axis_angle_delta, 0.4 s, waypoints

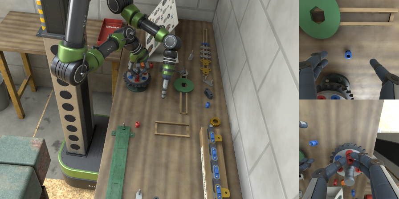R 229 -29 931, 0 0 -100, -98 -19 0, 9, tips 0 -14 145, 12 11 147, -12 14 147. L 373 -39 876, 0 0 -100, -5 -100 0, 103, tips 0 60 146, 12 -60 147, -12 -60 147. Base. Camera 341 -1113 1894, -2 69 -72, 99 12 8

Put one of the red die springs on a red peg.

right position: 0.1 0.0 -1.1; gripper: 0.0; thumb: 0.0 0.8 -0.3; index: 0.0 -0.6 -0.2; middle: 0.0 -0.8 -0.3
left position: 0.1 0.1 -2.5; rotation: -0.17 -0.96 0.24 0.2; gripper: 7.2; thumb: 0.0 -1.7 0.0; index: 0.0 1.7 0.0; middle: 0.0 1.6 0.0
base: 0.0 0.0 0.0
